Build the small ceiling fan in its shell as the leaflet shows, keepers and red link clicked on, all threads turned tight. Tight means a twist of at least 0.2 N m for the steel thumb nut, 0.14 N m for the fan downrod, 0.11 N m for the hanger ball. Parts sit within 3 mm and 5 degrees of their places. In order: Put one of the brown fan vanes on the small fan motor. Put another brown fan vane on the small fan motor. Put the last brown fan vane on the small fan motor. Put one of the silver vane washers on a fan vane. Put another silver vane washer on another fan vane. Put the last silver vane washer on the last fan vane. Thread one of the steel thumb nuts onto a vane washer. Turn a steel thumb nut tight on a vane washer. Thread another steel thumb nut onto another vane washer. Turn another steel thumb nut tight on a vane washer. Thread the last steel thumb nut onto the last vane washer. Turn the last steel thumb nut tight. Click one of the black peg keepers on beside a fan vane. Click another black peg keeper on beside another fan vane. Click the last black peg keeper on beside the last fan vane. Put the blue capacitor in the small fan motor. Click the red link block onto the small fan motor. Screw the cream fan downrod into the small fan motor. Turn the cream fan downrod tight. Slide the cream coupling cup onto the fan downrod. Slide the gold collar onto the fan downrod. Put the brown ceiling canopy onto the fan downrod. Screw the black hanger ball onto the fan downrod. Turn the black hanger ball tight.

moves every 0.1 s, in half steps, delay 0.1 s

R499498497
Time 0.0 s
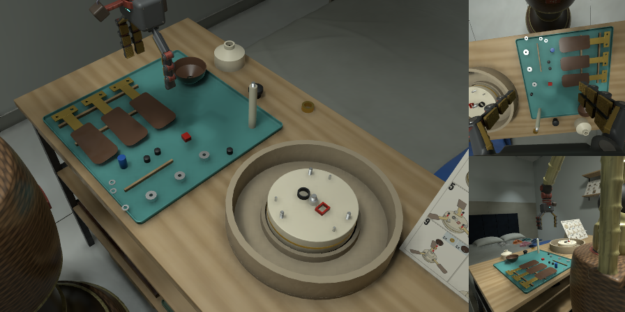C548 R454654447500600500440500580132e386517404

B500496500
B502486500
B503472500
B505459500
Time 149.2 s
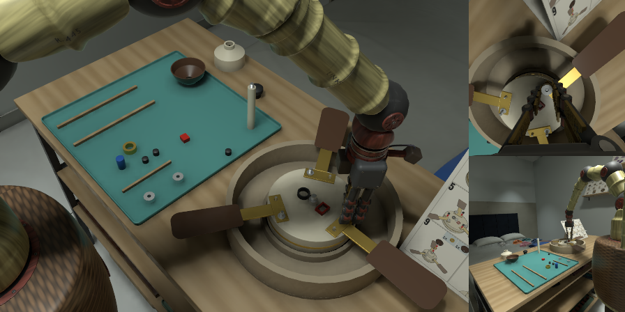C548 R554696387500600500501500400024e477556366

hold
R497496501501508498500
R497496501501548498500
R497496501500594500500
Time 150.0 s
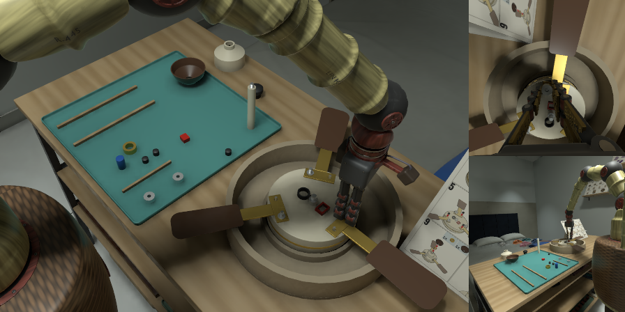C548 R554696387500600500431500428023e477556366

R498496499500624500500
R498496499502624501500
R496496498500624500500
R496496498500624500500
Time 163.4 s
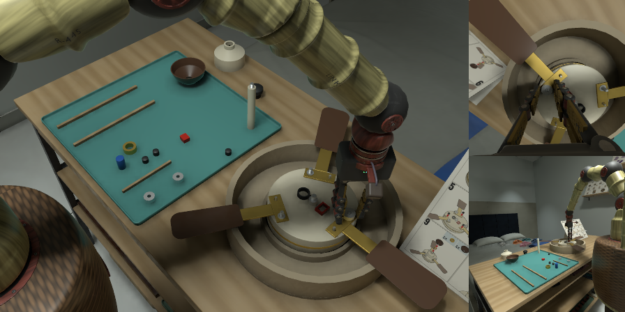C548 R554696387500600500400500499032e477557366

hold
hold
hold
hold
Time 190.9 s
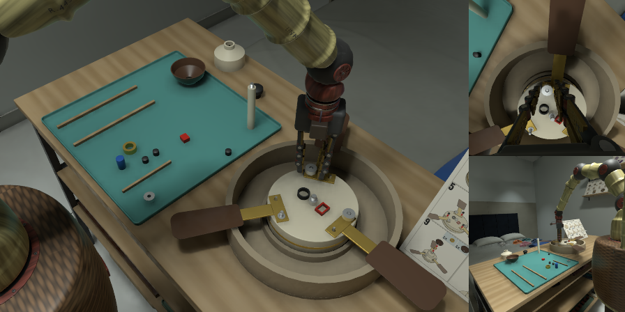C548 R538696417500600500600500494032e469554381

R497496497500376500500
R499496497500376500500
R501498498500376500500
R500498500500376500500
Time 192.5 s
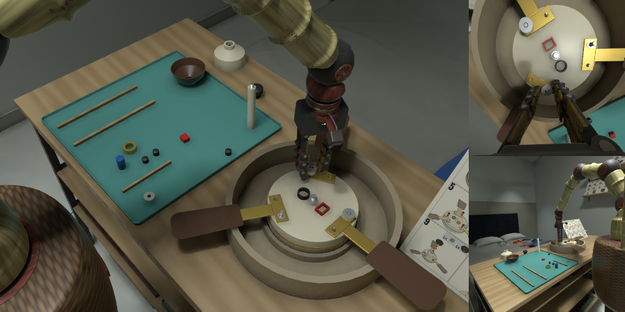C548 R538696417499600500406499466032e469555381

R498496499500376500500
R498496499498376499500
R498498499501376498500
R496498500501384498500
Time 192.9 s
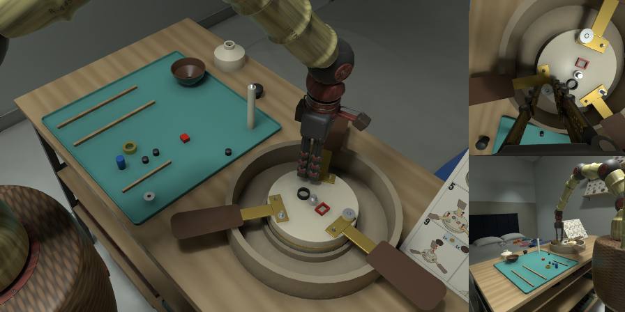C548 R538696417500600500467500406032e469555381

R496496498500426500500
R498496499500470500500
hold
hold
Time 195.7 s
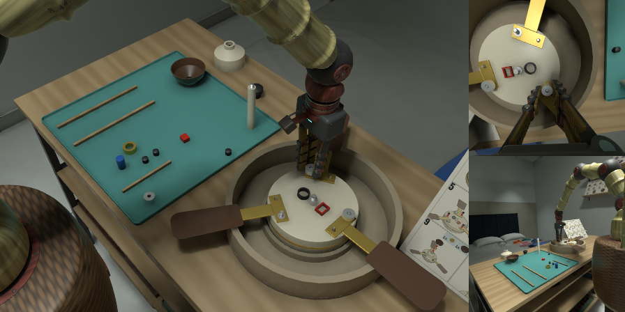C548 R538696417500600500454500589023e469554381

R496496498502624501500
R496496498502624501500
R498496499502624501500
R498496499502626501500
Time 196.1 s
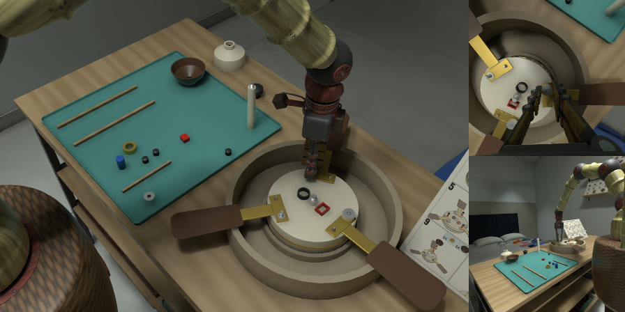C548 R538696417500600500539500592023e469554381

R498496499502626501500
R498496499500624500500
R498496499500624500500
R498496499500624500500
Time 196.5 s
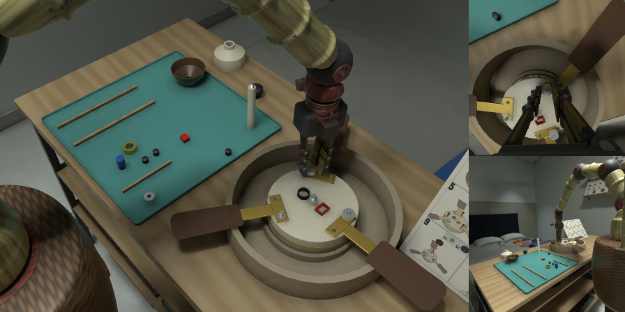C548 R538696417500600500596500527023e469554381

R498496499502624501500
R498496499502624501500
R498496499500616500500
R498496499500574500500
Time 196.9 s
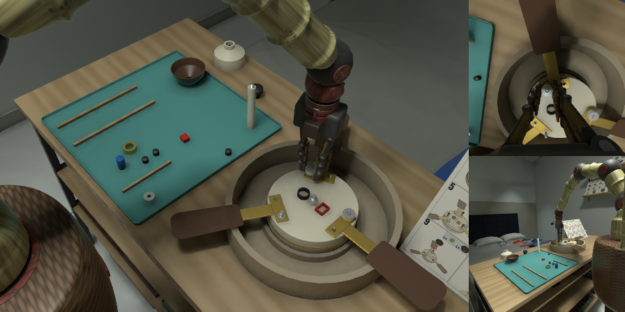C548 R538696417500600500582500443023e469554381

R496496498500530500500
hold
hold
R496496498500500500510
R496496498500500500509
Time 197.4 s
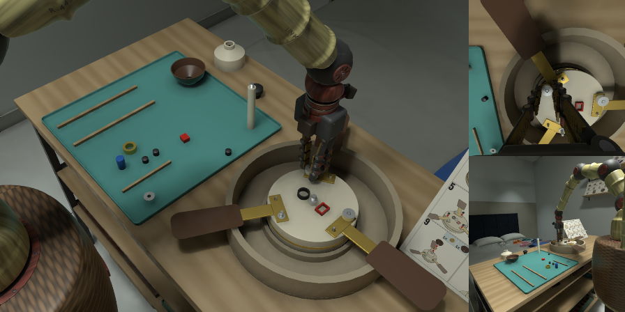C548 R538696417500600500567500426023e469554381

hold
hold
hold
hold
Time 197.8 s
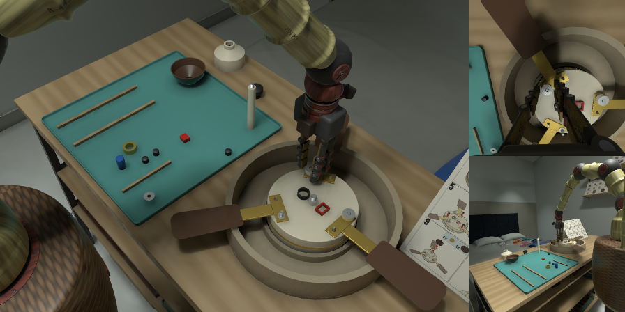C548 R537696417500600500567500426032e469554381

R500498500500492500500
R498498499500450500500
R499496497500404500500
R499496497500382500500
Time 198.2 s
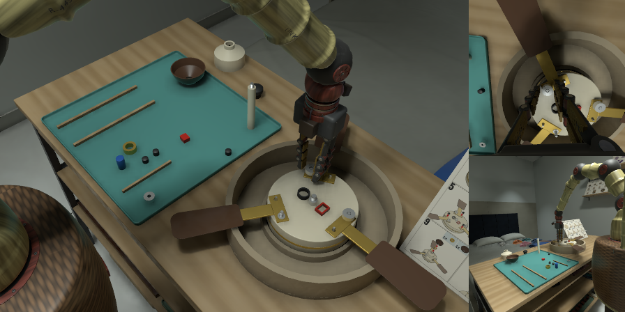C548 R538697417500600500582500443032e469555381

R499496497500378500500
R497498497500376500500
R499496497500376500500
R499496497500376500500
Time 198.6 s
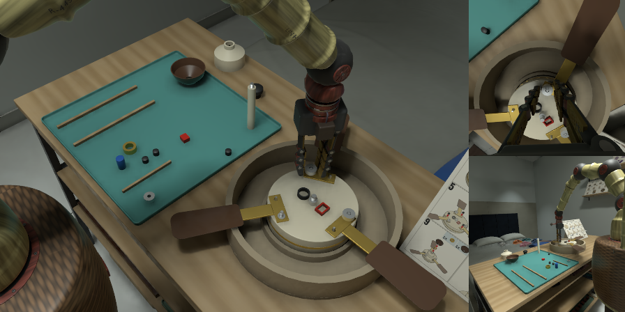C548 R538697417500600500596500527032e469555381

R499496497500376500500
R499498497500376500500
R498496499501376498500
R498496499501376498500
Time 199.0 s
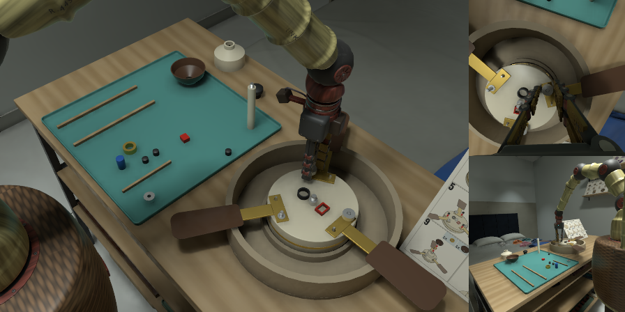C548 R538696416500600500540500592032e469555381

R498496499500376500500
R501498498498376499500
R501496498500376500500
R498496499500376500500
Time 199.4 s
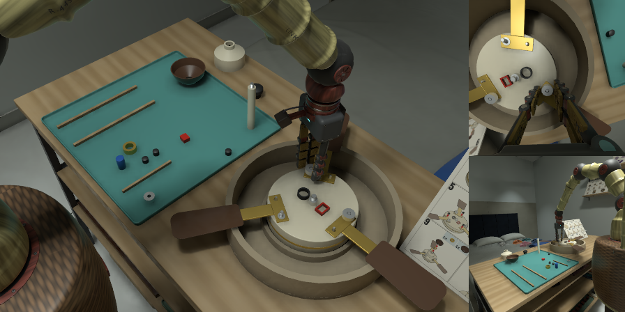C548 R538696416500600500454500589032e469555381

R500496500500376500500
R500498500501376498500
R500498500501376498500
R498496499498376499500
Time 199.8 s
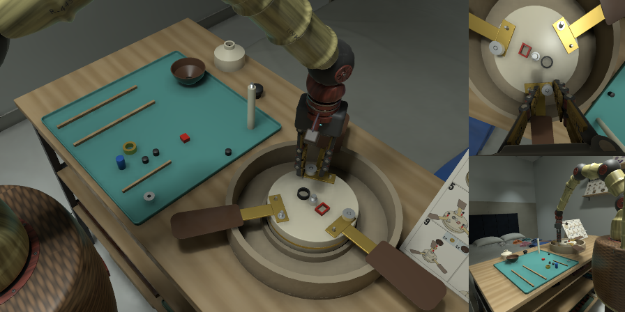C548 R538697417500600500402500521032e469555381

R498496499498376499500
R497496501500376500500
R496496498500376500500
R496496498501376498500
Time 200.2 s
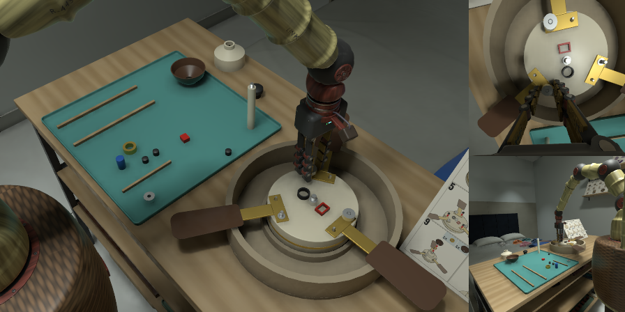C548 R538696417500600500422499437032e469555381

R498496499501376498500
R498498499500376500500
R498496499500384500500
R498498499500426500500
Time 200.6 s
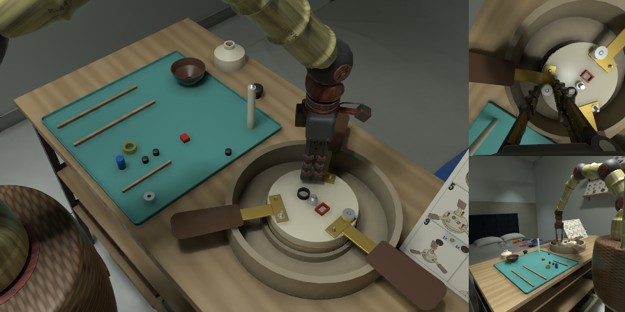C548 R538696417500600500499500400032e469555381

R498496499500470500500
hold
hold
R498496499500502500468
hold
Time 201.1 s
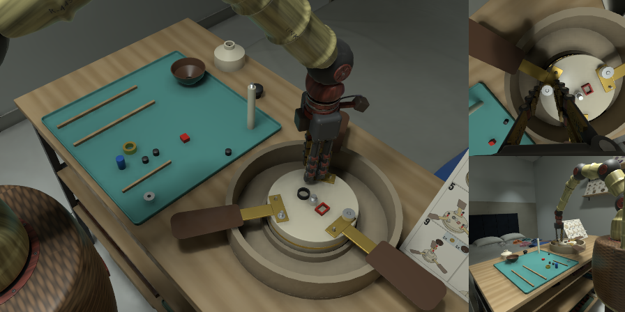C548 R538696417500600500522500402032e469555381

hold
hold
hold
hold
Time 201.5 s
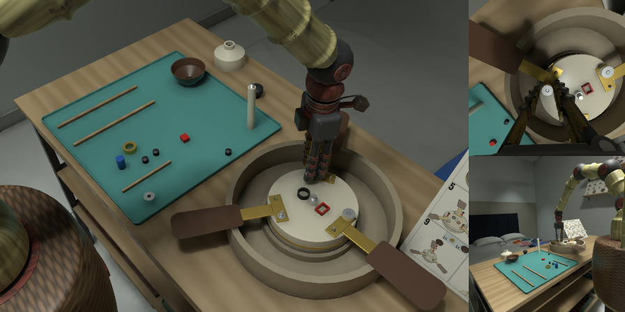C548 R538696417500600500521500402031e469555381

hold
hold
hold
hold
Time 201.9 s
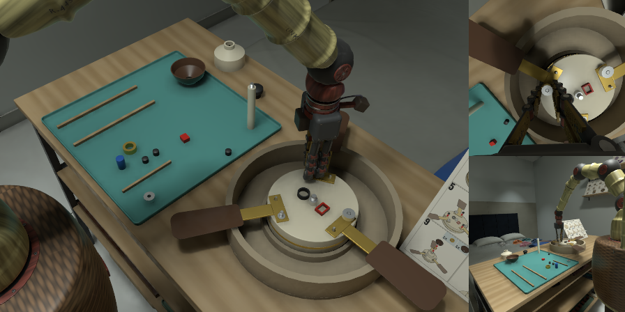C548 R538696417500600500521500402024e469555381

R498496499500508500500
R498498499500548500500
R498498499500594500500
R499498497500618500500
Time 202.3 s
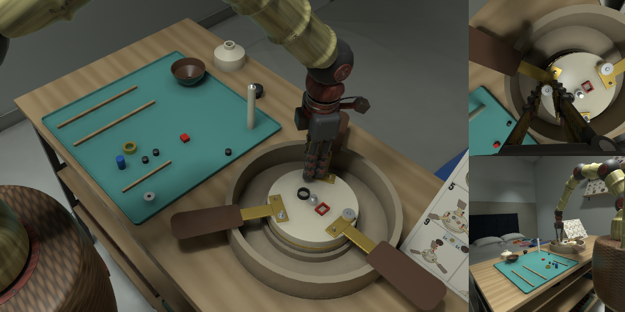C548 R538696417500600500508500400023e469555381

R499498497500624500500
R499498497500624500500
R499498497500624500500
R499498497500624500500
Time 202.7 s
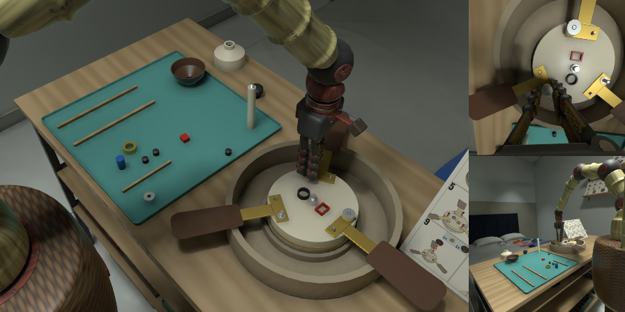C548 R538696417500600500430500429023e469555381

R499498497500624500500
R499498497500624500500
R497498497500624500500
R497498497500624500500
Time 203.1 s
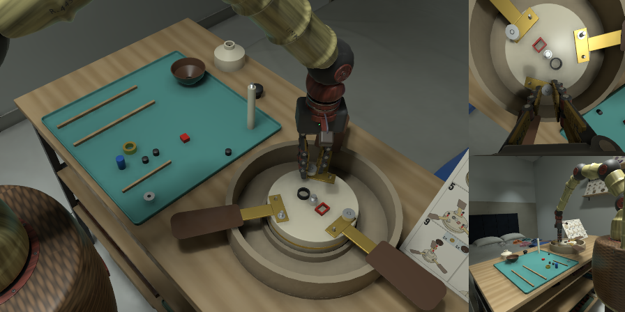C548 R538696417500600500400500509023e469555381

R497498497500624500500
R496498498500624500500
R496498498500624500500
R496498498502624501500
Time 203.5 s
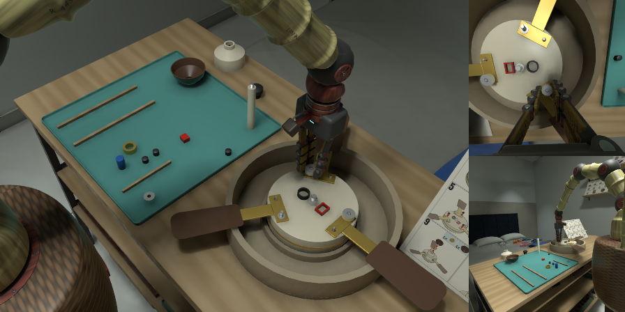C548 R538696417500600500444500583023e469555381

R496498498502624501500
R496498498500624500500
R496498498500624500500
R496498498500624500500
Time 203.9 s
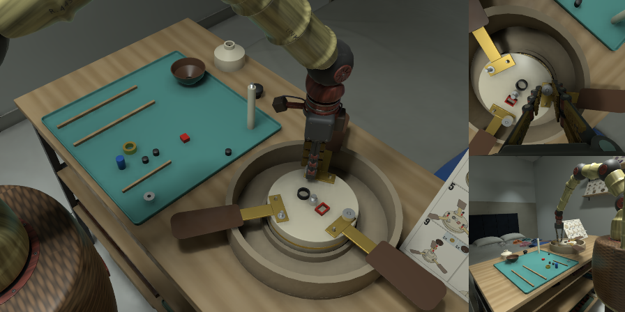C548 R538697417500600500529500596023e469555381

R498498499500624500500
R498498499500624500500
R498498499500624500500
R498498499502624501500
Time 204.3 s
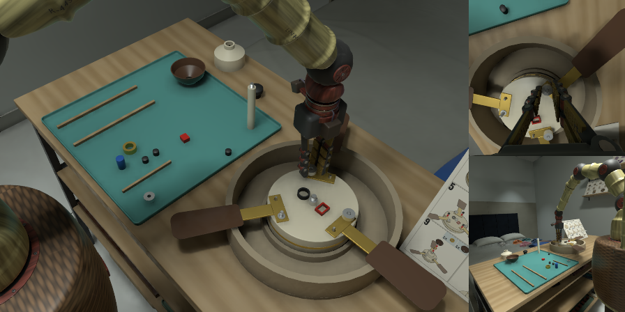C548 R538697417500600500592500538023e469555381

R498498499502626501500
R498498499500626500500
R498498499500616500500
R498498499500574500500
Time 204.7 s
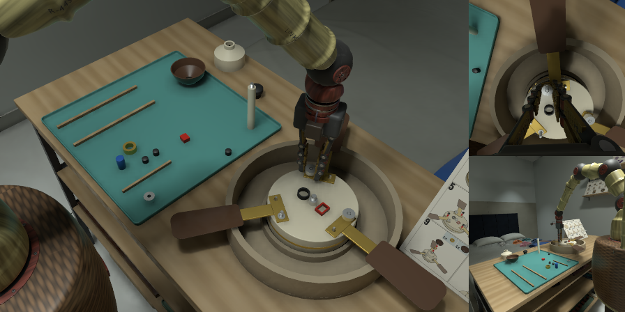C548 R538697417500600500588500452023e469555381

R498498499500530500500
hold
hold
R498496499500500500510
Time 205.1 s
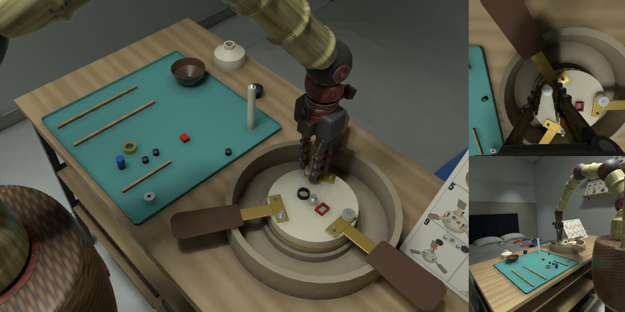C548 R538697417500600500567500426023e469555381

R498496499500500500509
hold
hold
hold
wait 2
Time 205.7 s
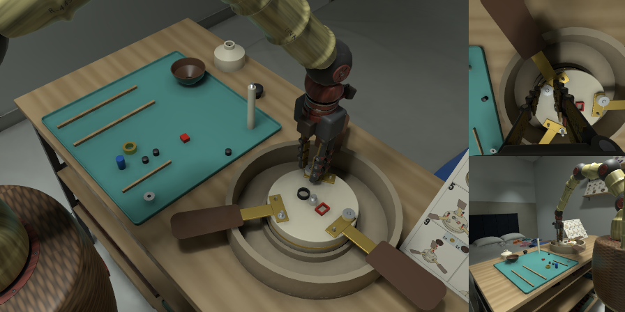C548 R538697417500600500567500426032e469555381

hold
R499498497500492500500
R499498497500452500500
R499496497500410500500
R498496499500388500500
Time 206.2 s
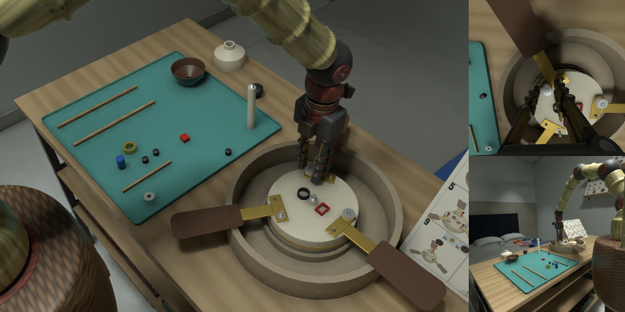C548 R538697417500600500576500435032e469555381

R496496498500384500500
R496498498500384500500
R499496497500382500500
R499496497500382500500
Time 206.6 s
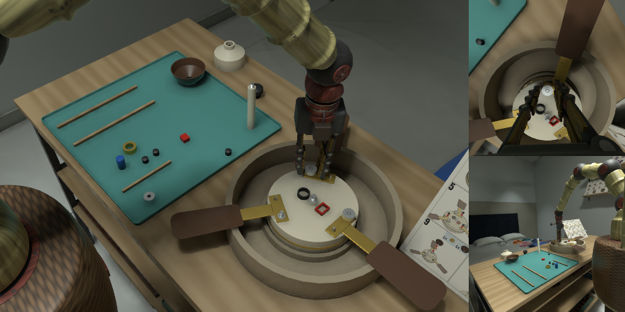C548 R537697417500600500599500511032e469555381

R499496497501384498500
R499498497501384498500
R499496497500382500500
R501496498500382500500
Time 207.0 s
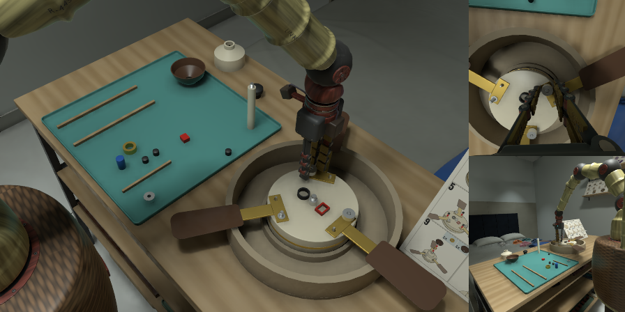C548 R538697416500600500559500581032e469554381

R500496500500384500500
R498498499498384499500
R498496499498382499500
R498496499500382500500
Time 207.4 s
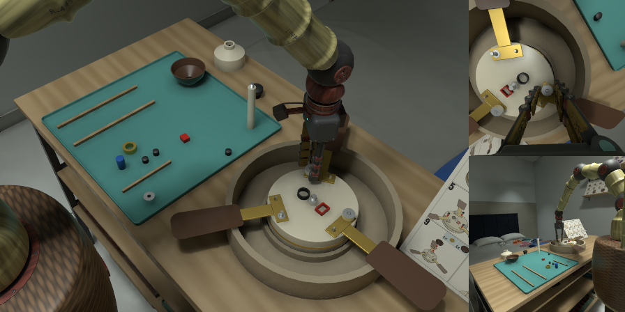C548 R538697417500600500479500598032e469555381

R500496500500384500500
R501498498500384500500
R498498499501382498500
R498496499501382498500
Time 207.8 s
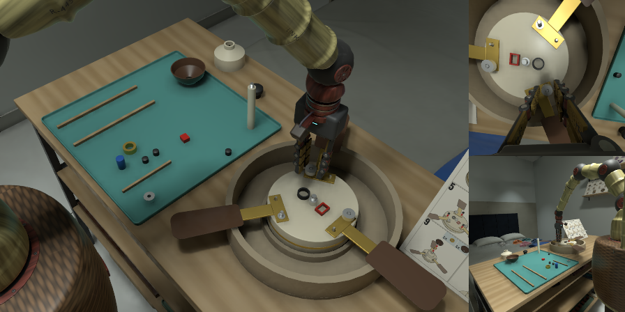C548 R538697417500600500413500550032e469555381

R498496499500390500500
R500496500500430500500
R498498499500472500500
hold
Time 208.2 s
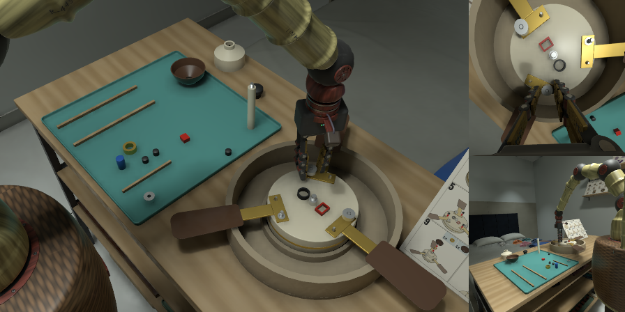C548 R538697417500600500402500481032e469555381

hold
R498496499500502500468
hold
hold
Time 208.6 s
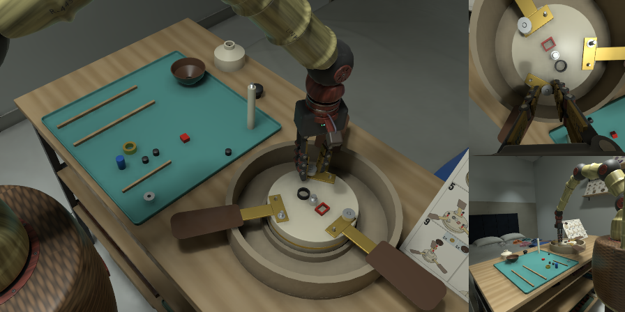C548 R538697417500600500402500479032e469555381

hold
hold
hold
hold
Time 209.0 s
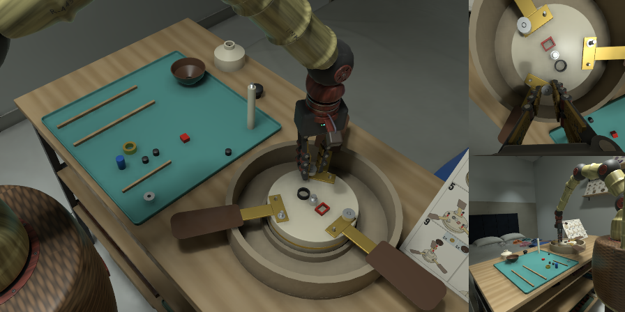C548 R538697417500600500402500479024e469555381

hold
R499496497500506500500
R499496497500544500500
R499496497500584500500
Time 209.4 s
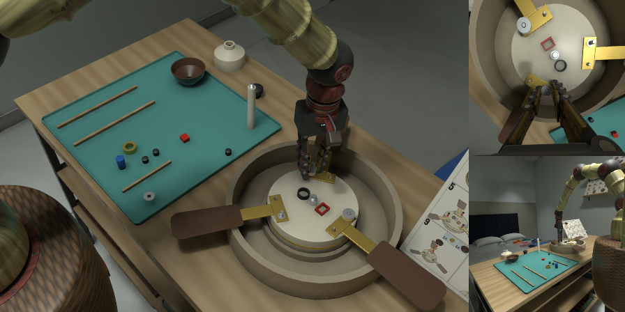C548 R538697417500600500402500480023e469555381

R499496497500606500500
R499496497500610500500
R499496497500612500500
R497496497500612500500
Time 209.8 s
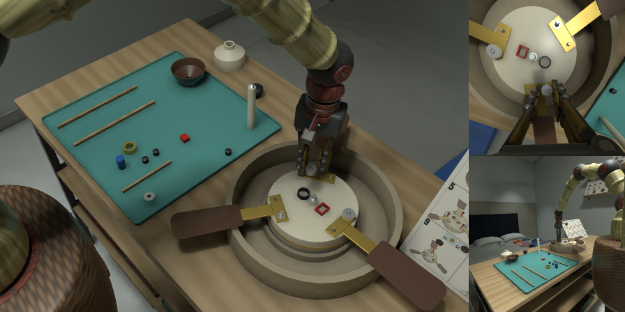C548 R538697417500600500411500546023e469555381

R497496497500612500500
R497496497500612500500
R497496497500612500500
R497496497500612500500
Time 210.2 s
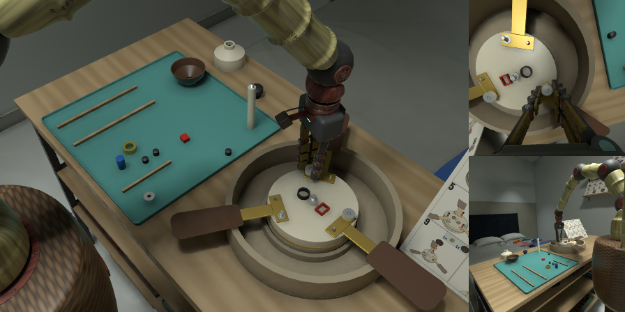C548 R538697417500600500471500596023e469555381

R496496498500612500500
R496496498500604500500
R496496498502568501500
hold
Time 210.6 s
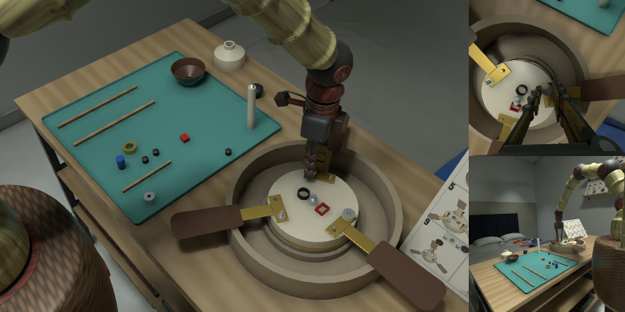C548 R538697417500600500547500588024e469555381

hold
hold
R498496499500514500500
R498496499500526500500
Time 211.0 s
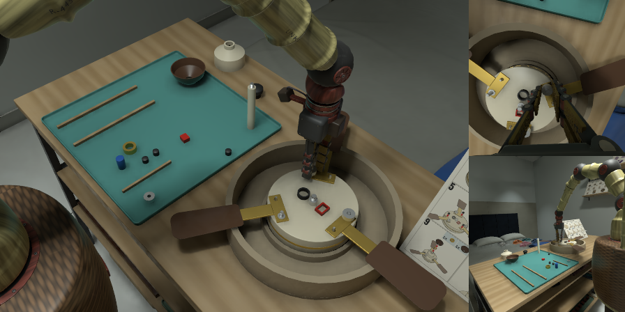C548 R538697416500600500557500582023e469555381

R498496499500522500500
hold
hold
hold
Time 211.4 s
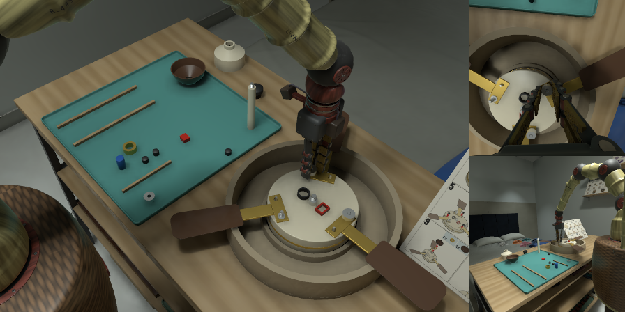C548 R538697417500600500566500575023e469555381

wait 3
R499494497
hold
hold
R499494497500514500500
R498494499500526500500
R498494499500522500500
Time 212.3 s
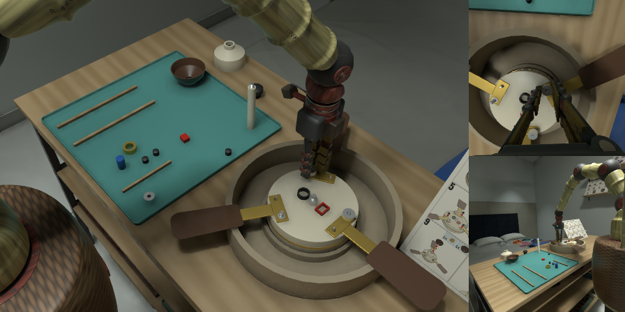C548 R538697417499600500571500571023e469555381

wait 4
R499494497
hold
hold
R499494497501514498500
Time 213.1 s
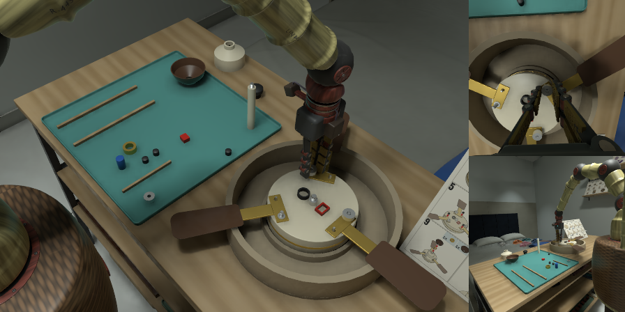C548 R538697417499600500575500566023e469555381

R499494497501526498500
R499494497500520500500
hold
hold
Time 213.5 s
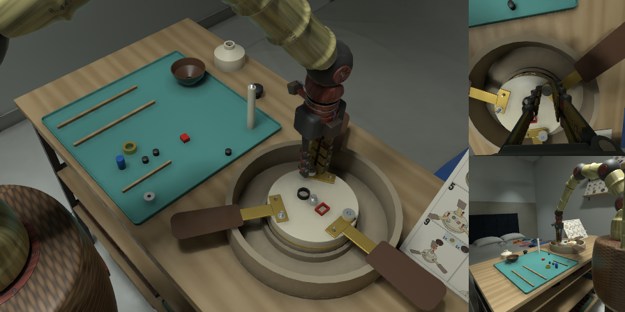C548 R538697417500600500582500557023e469555381

R498494495498516499500
R498494495498526499500
R498494495500522500500
hold
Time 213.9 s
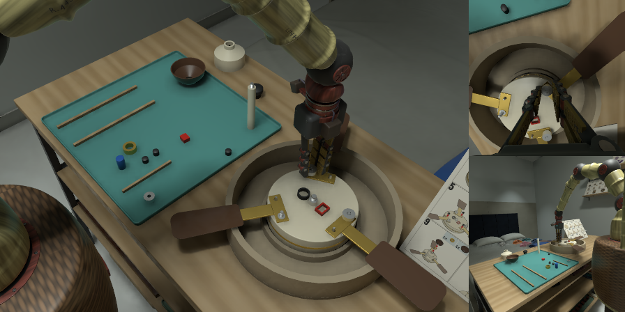C548 R538697417500600500588500548023e469554381

hold
R497494497498516499500
R497494497498526499500
R497494497500522500500
